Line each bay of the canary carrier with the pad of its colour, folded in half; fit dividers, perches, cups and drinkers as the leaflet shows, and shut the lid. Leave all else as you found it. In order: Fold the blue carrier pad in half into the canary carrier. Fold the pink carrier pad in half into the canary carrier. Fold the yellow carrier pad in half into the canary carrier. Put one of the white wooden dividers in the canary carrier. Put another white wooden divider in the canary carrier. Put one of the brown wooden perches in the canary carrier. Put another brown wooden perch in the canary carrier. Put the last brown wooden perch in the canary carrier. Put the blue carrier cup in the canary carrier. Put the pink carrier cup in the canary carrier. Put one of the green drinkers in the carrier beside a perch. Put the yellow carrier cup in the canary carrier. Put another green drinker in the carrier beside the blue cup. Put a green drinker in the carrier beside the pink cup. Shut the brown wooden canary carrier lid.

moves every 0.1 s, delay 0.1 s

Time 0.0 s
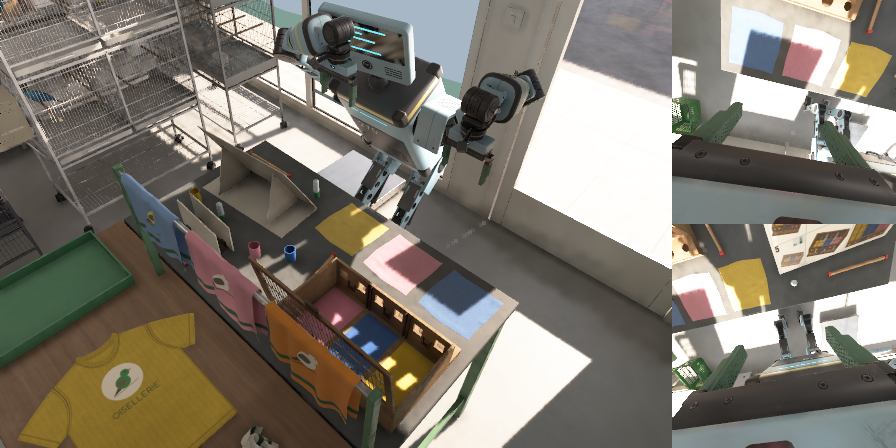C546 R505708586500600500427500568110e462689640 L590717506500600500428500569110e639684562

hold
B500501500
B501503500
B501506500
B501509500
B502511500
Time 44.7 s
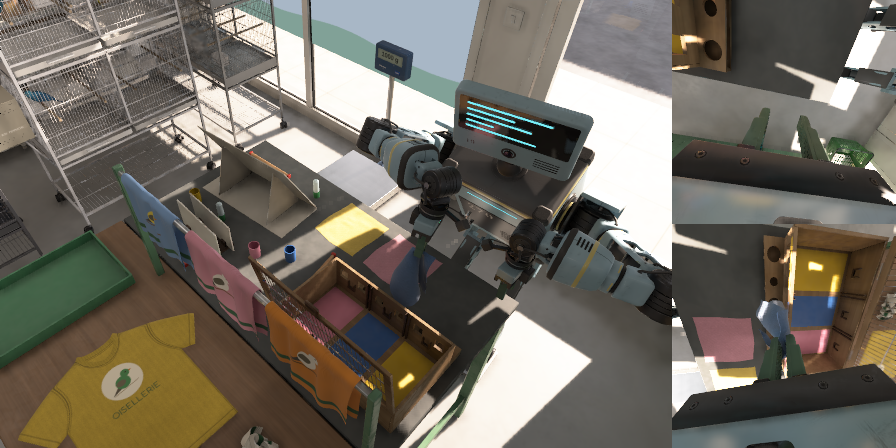C546 R557740452486598485455480413008e531702528 L619770444500600500571500570039e684719404

hold
hold
hold
hold
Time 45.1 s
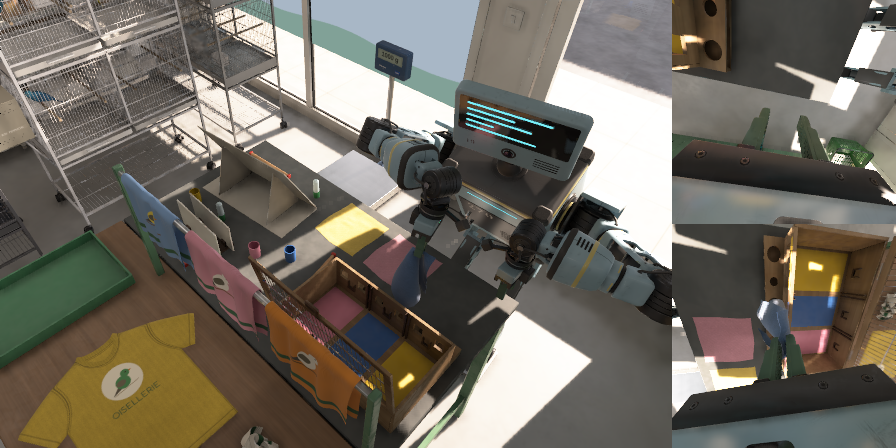C546 R557740452486598485455480413008e531702528 L619770444500600500571500570039e684719404

hold
hold
hold
hold
hold
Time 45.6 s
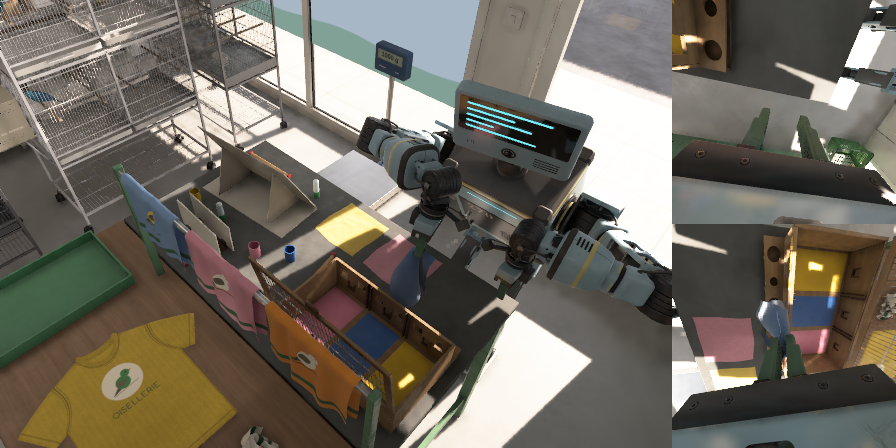C546 R557740452486598485455480413008e531702528 L619770444500600500571500570039e684719404

hold
hold
hold
hold
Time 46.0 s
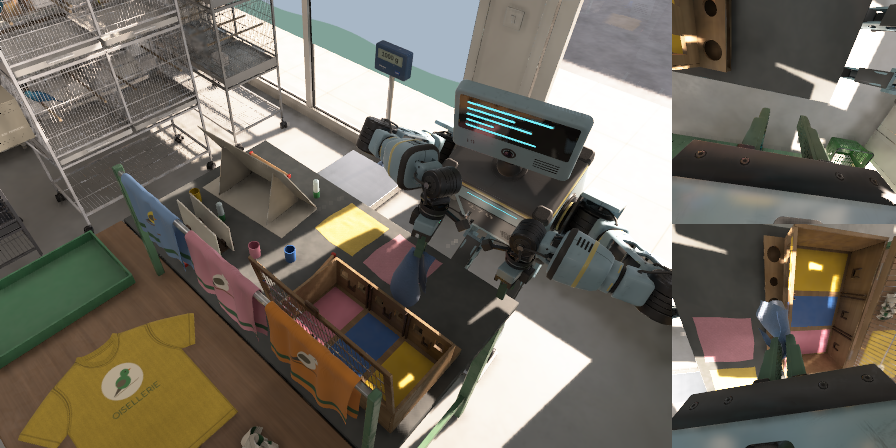C546 R557740452486598485455480413008e531702528 L619770444500600500571500570039e684719404

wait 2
L499499500503499503507
L499497499506498505517
L499496498509497507500
L498496498511497509510
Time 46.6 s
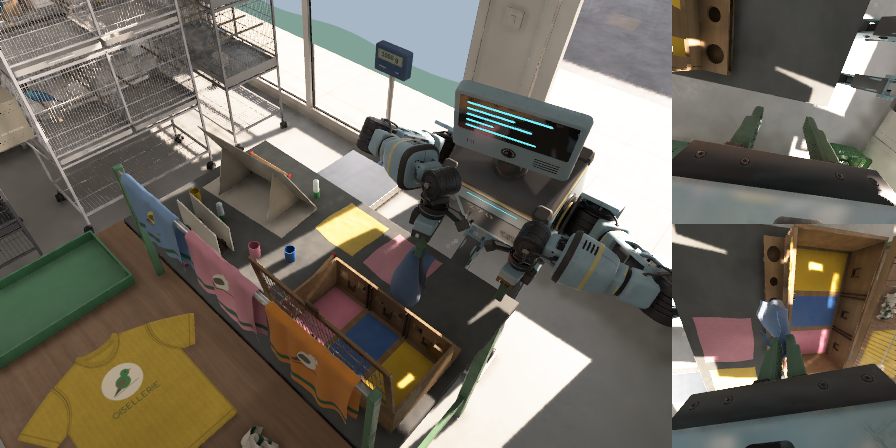C546 R557740452486598485455480413008e531702528 L618769444495600506570500572056e687720403

L497495498512497511500
L497494499512496511510
L497494499512496510500
L498494498512496510509
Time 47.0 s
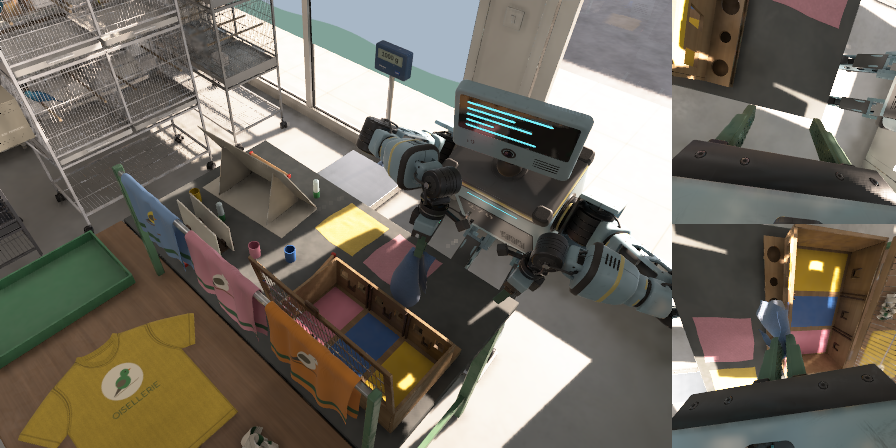C546 R557740452486598485455480413008e531702528 L617767443479595522566497575076e698727403

L498494497512496510500
L498494498512497510510
L497493498512497510500
L497493497512496510510
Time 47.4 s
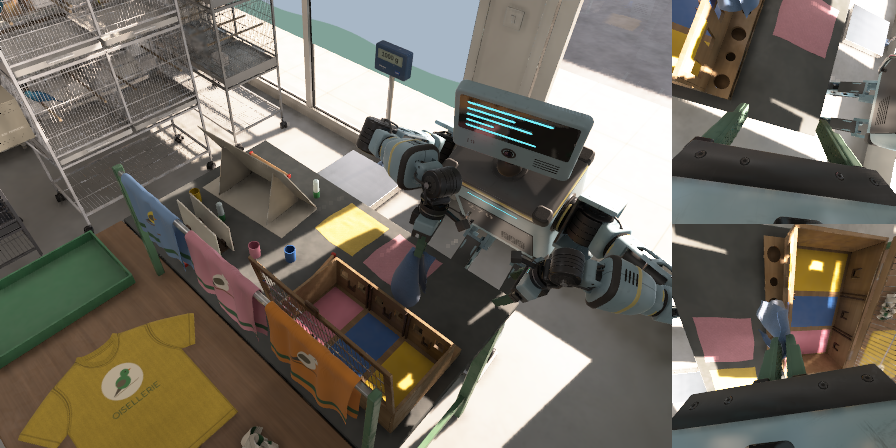C546 R557740452486598485455480413008e531702528 L616764442463585538563493578095e709733405

L497493497512496510500
L498493498511496510505e521508508
L499494498509497508500e515504507
L499496499506498505500
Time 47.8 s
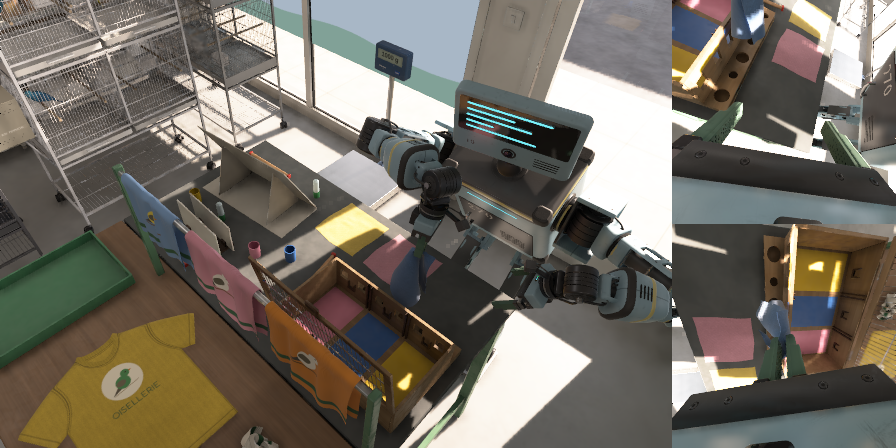C546 R557740452486598485455480413008e531702528 L615761441449571548559488580110e717738408

L499498499503499503500
L500499500501500501500
L500500500
hold
hold
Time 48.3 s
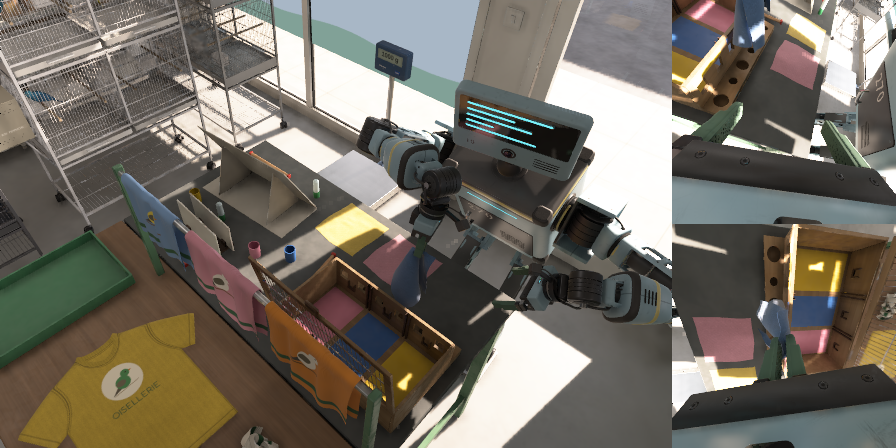C546 R557740452486598485454480413008e531702528 L615760441446567551559487580110e720739409

hold
L492500504501498503492
L484499508501495506478
L476499511501491509500
L470498513502489511478
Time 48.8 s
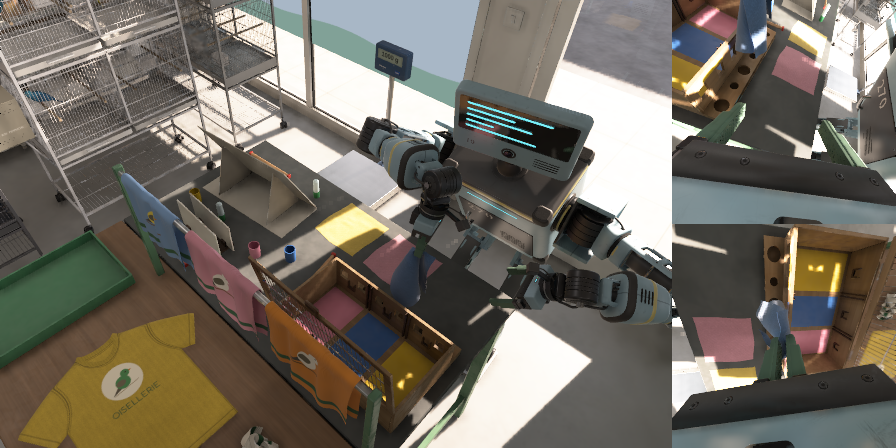C546 R557740452486598485455480413008e531702528 L612760442443565550557488581103e719739409

L468498514502489512500
L469498513502489513486
L473497512502490512500e487495495
L477497511502491510500
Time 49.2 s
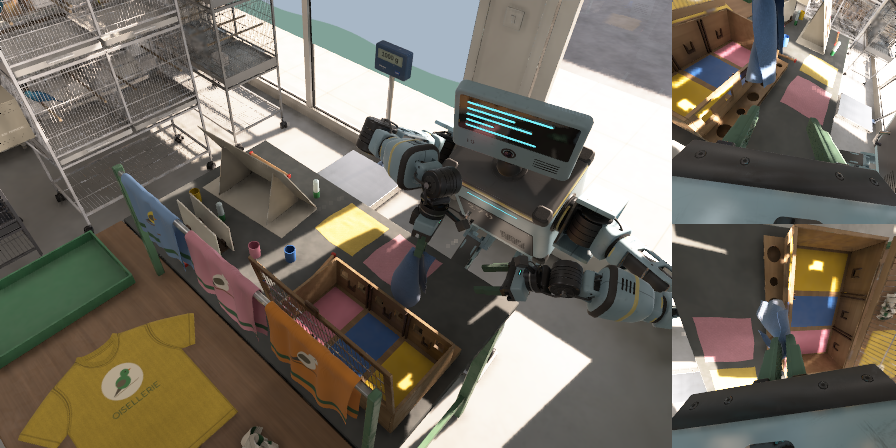C546 R557740452486598485455480413008e531702528 L598759448423551540544496590061e714739406

L479498510501492509486
Re500500500 L480499510501492508500e479508493
L480498509501492508500e477518492
L478498507502492509486e474527492
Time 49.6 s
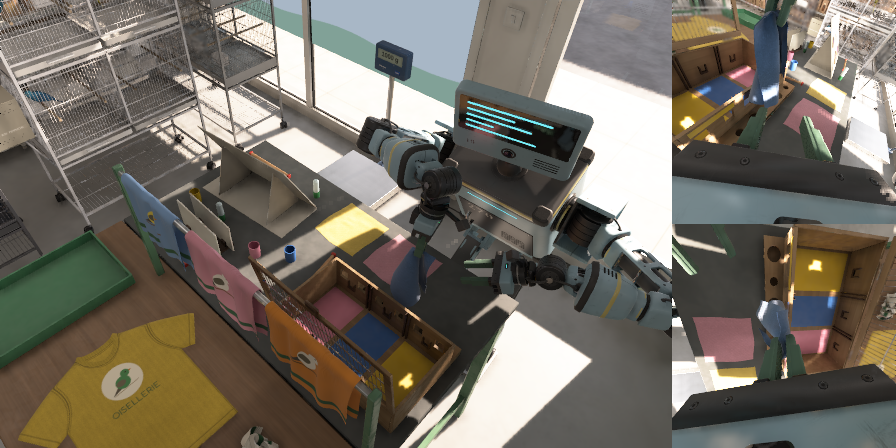C546 R557740452486598485455480413008e531702528 L588758453413539531533499594047e706739403

L479497506502493509500e474527494
L487498503e484517497
Le496505499
hold
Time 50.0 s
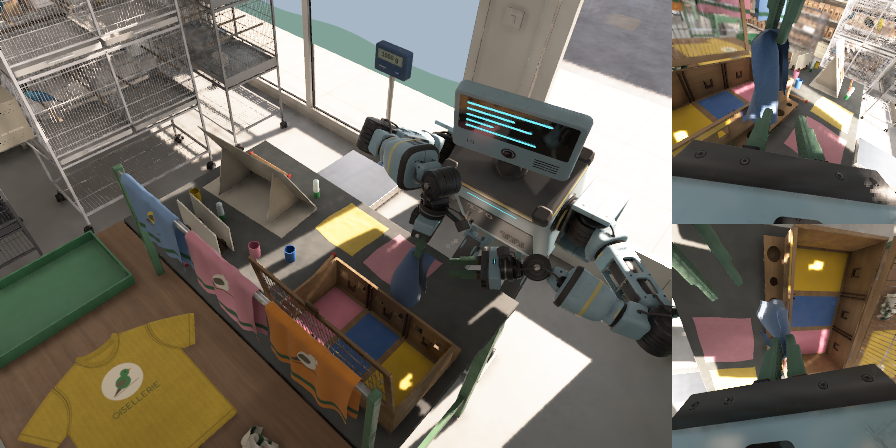C546 R557740452486598485454480413008e531702528 L580757456407528524525499597033e696748401

hold
L500499500
hold
hold
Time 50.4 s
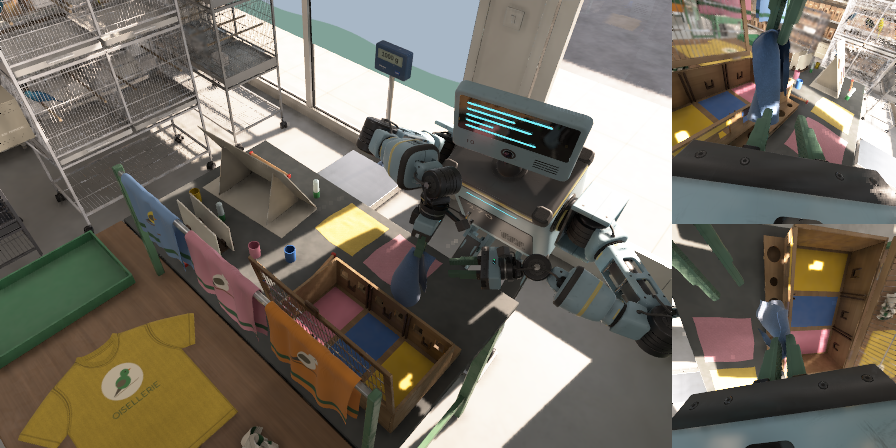C546 R557740452486598485455480413008e531702528 L581757456407528523524500597033e696748401

hold
hold
hold
L495501502500499501493
L490501504500497503492
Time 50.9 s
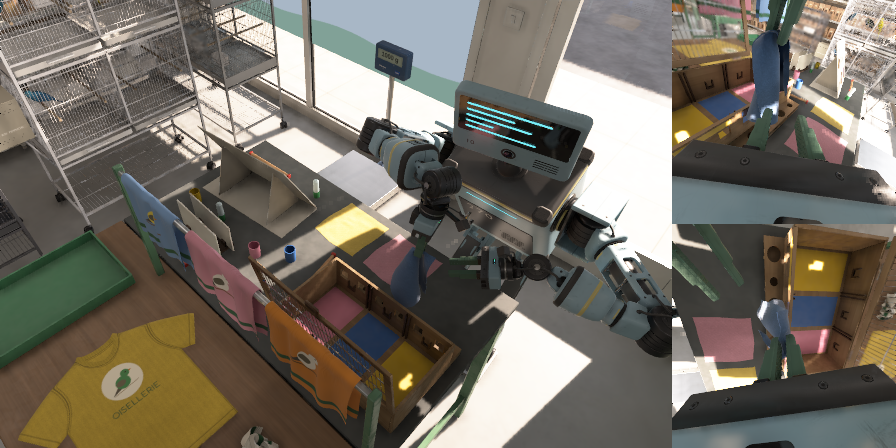C546 R557740452486598485455480413008e531702528 L581757456407528523524500597033e696748401

L485501506501496504500
L482501507501496504500
L481501507501496504500
L481501507501495505500
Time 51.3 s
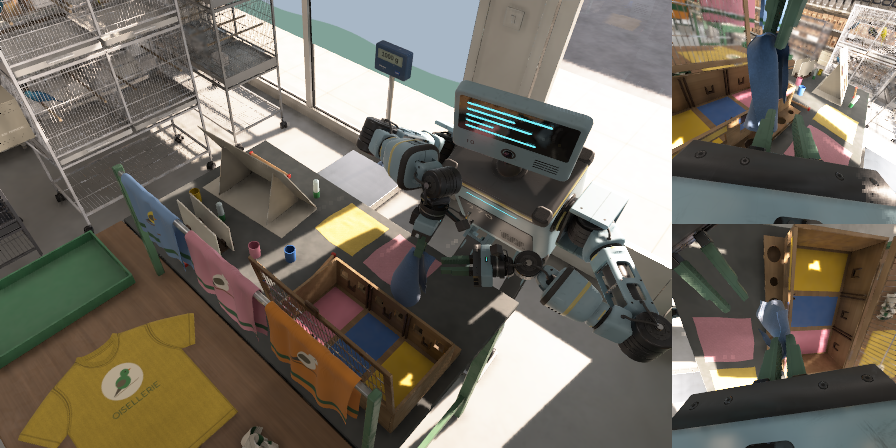C546 R557740452486598485455480413008e531702528 L574757458405523519520500598025e687755400

L481501507501496504500
L480502506500497503497
L480502504e479506503
L480502503e480501503
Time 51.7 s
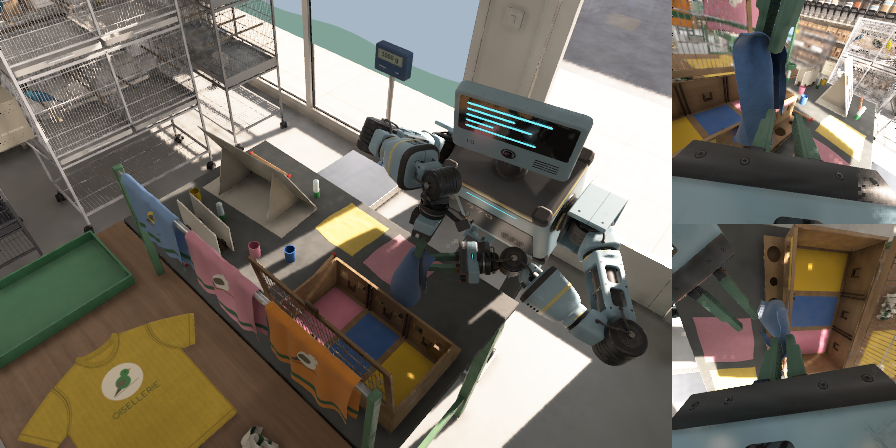C546 R557740452486598485455480413008e531702528 L567758461403518514515500599025e675763402

L480502502e482501503
L481502502e482502504
L485501502e486501503
L490501502
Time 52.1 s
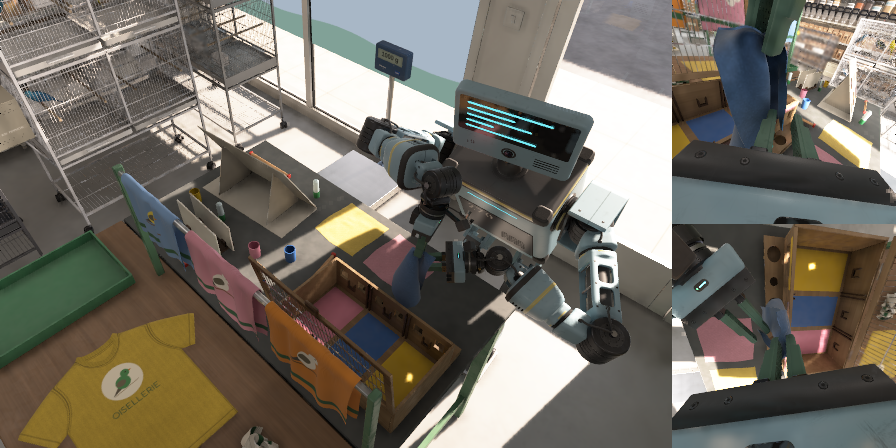C546 R557740452486598485455480413008e531702528 L557759462402517513514500599022e666763403

L495500500
L499500500
L500500500
hold
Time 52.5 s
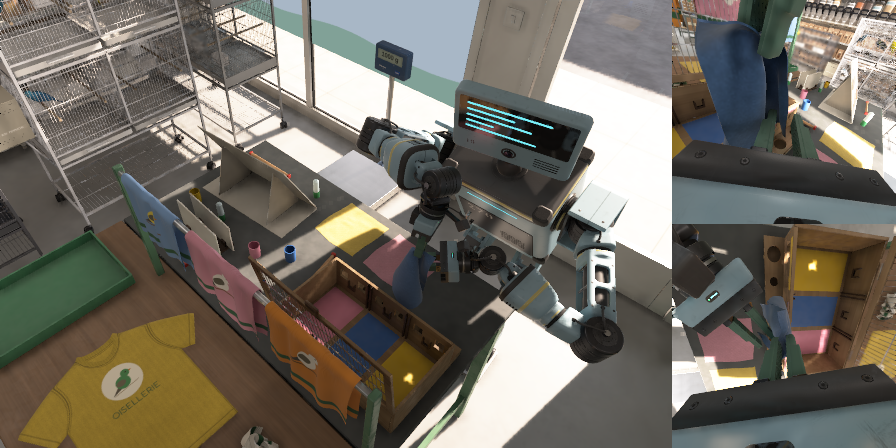C546 R557740452486598485455480413008e531702528 L554759462402517513514500599022e664764404

hold
hold
hold
hold
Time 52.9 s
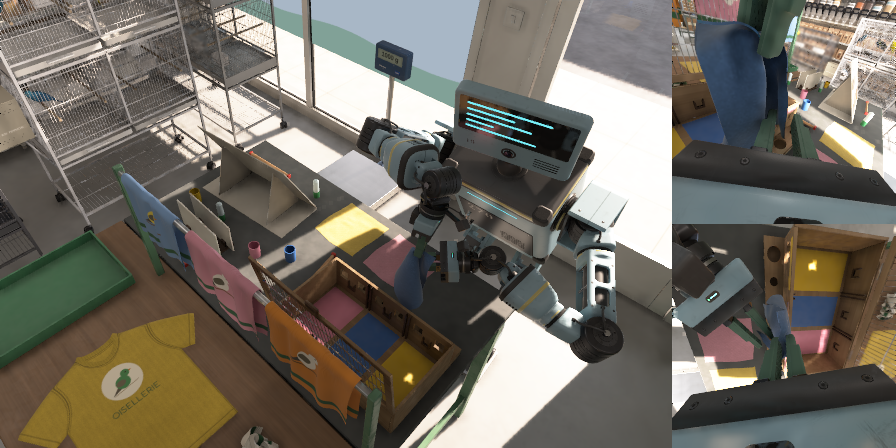C546 R557740452486598485455480413008e531702528 L554759462402517513514500599022e664764404

hold
hold
hold
hold
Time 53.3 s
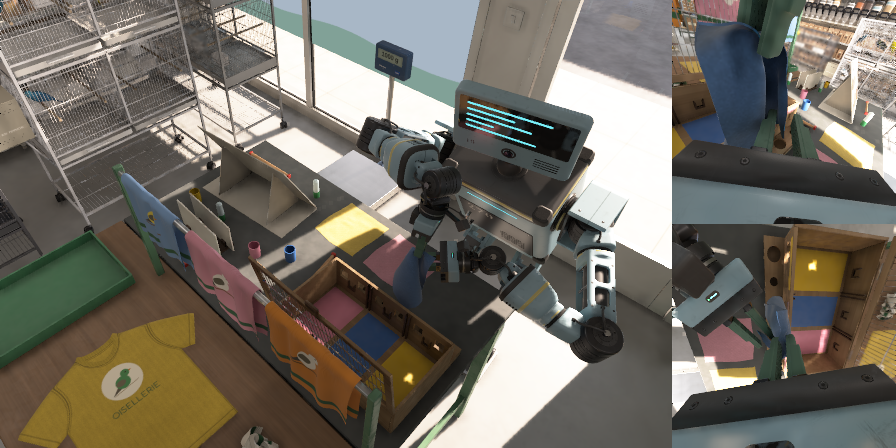C546 R557740452486598485455480413008e531702528 L554759462402517513514500599022e664764404

hold
hold
hold
hold
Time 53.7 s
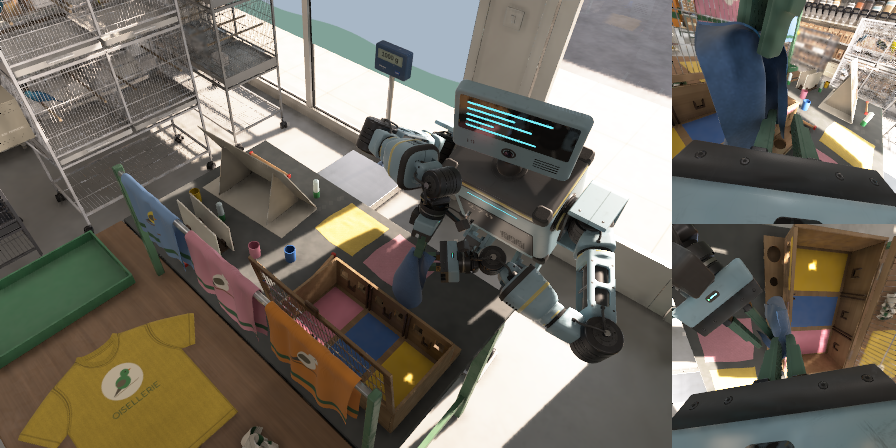C546 R557740452486598485455480413008e531702528 L554759462402517513514500599022e664764404

hold
hold
hold
hold
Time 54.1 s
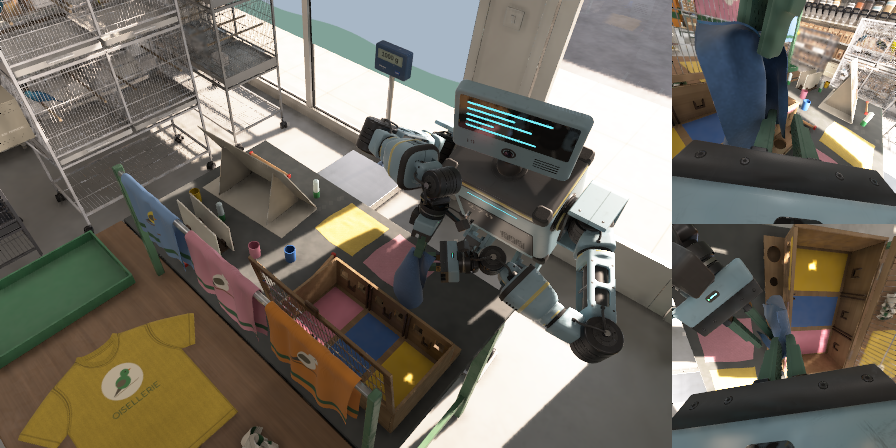C546 R557740452486598485455480413008e531702528 L554759462402517513514500599022e664764404

hold
hold
hold
hold
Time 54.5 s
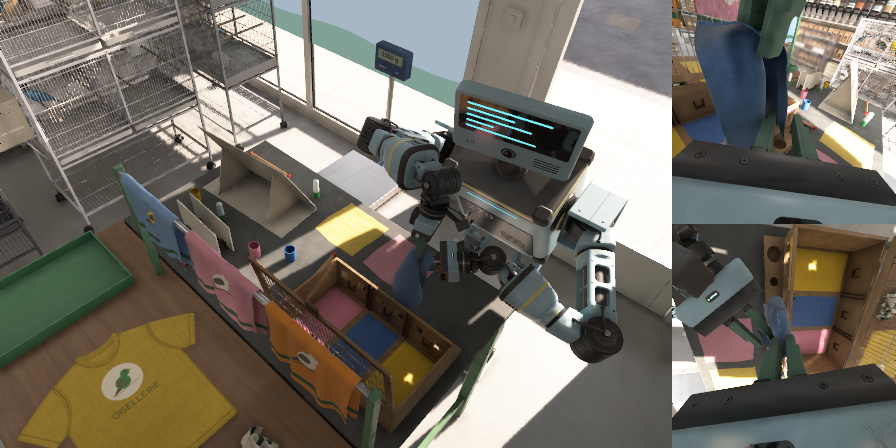C546 R557740452486598485455480413008e531702528 L554759462402517513514500599022e664764404

hold
hold
hold
hold
hold
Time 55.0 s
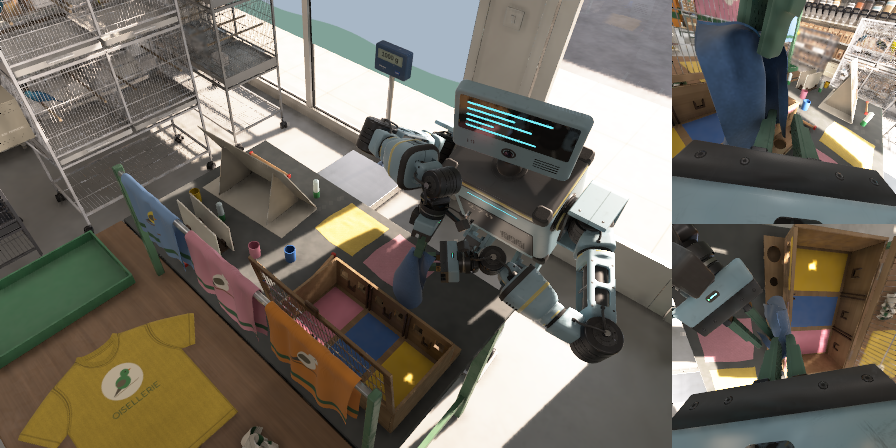C546 R557740452486598485455480413008e531702528 L554759462402517513514500599022e664764404

hold
hold
hold
hold
L500500500500500500478
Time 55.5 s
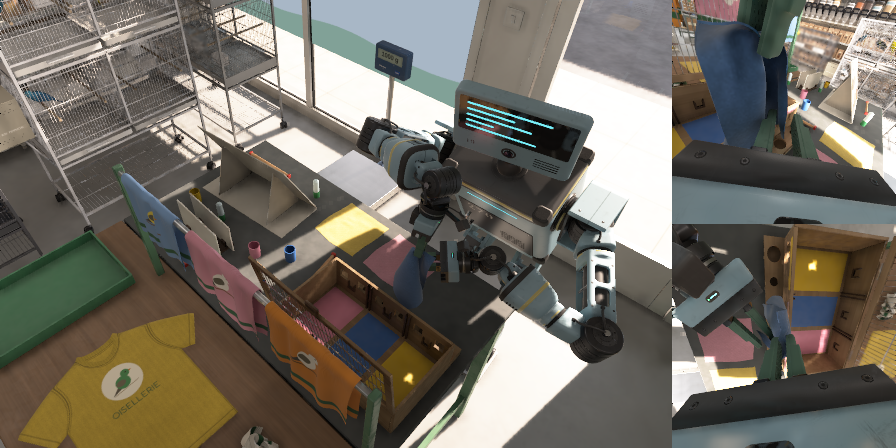C546 R557740452486598485455480413008e531702528 L554759462402517513514500599022e664764404

hold
hold
hold
hold
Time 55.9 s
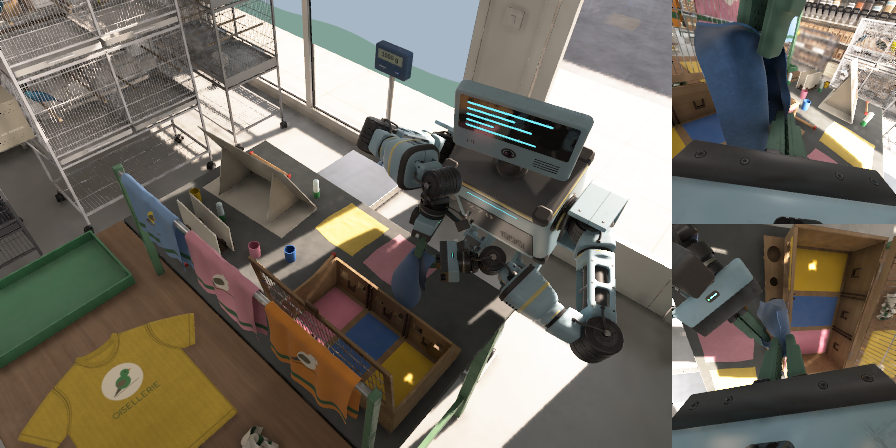C546 R557740452486598485455480413008e531702528 L554759462402517513514500599002e664764404

hold
hold
hold
hold
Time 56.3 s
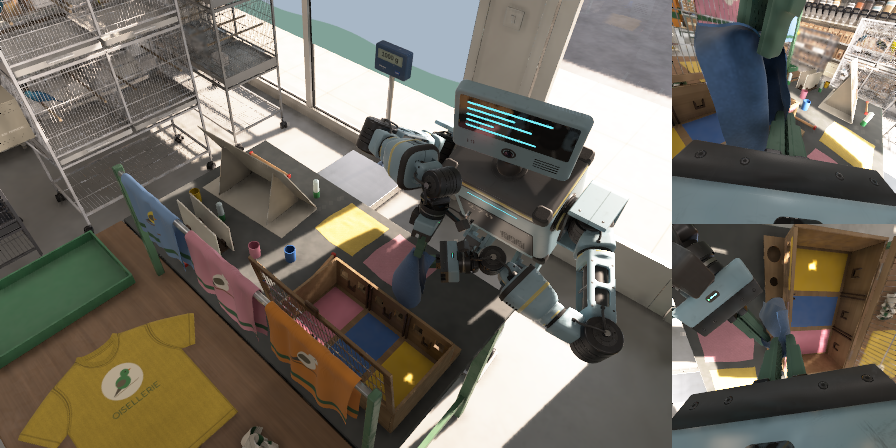C546 R557740452486598485455480413008e531702528 L554759462402517513514500599002e664764404

hold
hold
hold
hold
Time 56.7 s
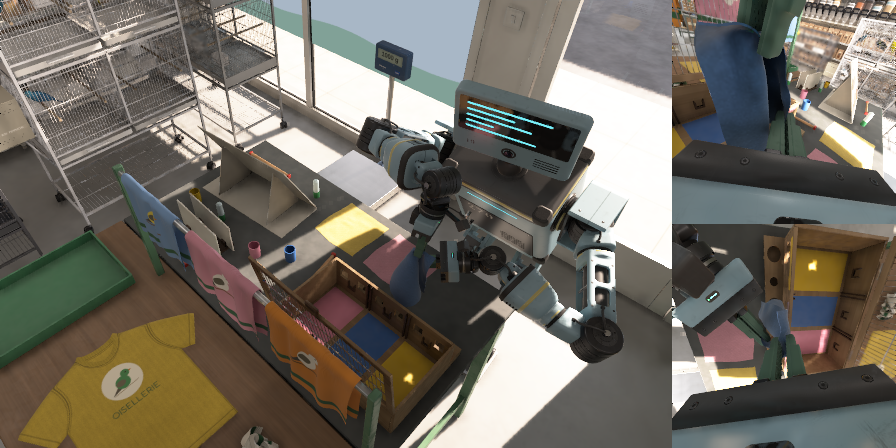C546 R557740452486598485455480413008e531702528 L554759462402517513514500599002e664764404

hold
hold
hold
hold
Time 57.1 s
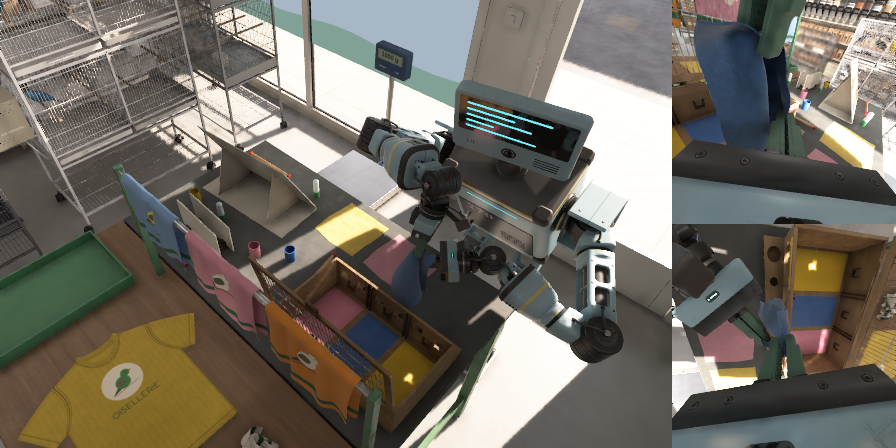C546 R557740452486598485455480413008e531702528 L554759462402517513514500599002e664764404

hold
hold
hold
hold
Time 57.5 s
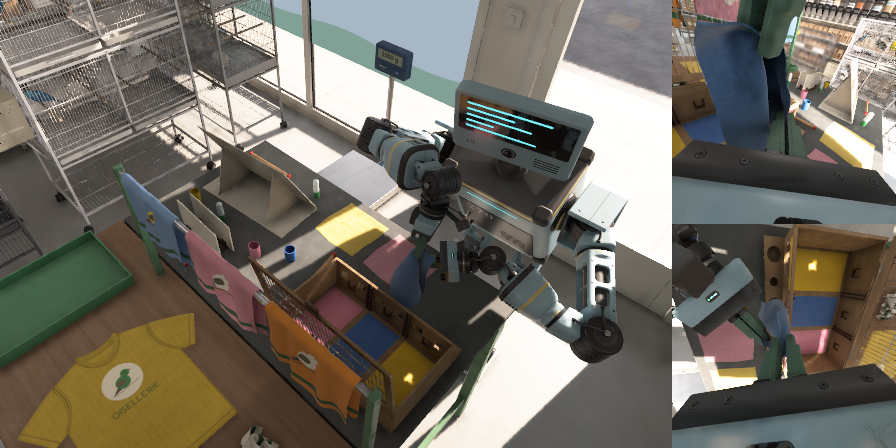C546 R557740452486598485455480413008e531702528 L554759462402517513514500599002e664764404

hold
hold
hold
hold
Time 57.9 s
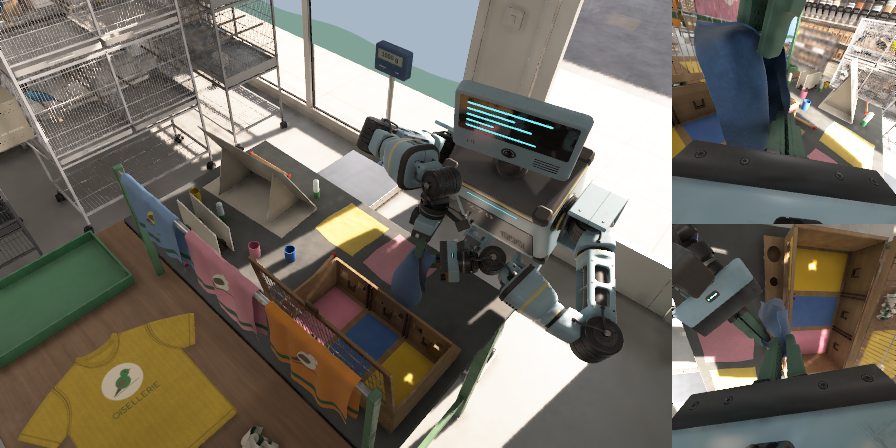C546 R557740452486598485455480413008e531702528 L554759462402517513514500599002e664764404

R500500500500504499500 L504500499500501499500
R500500500500508498500 L508500498
R501500500499512498500 L511499497500502498500
R501500501499515498500 L513499497500502497500
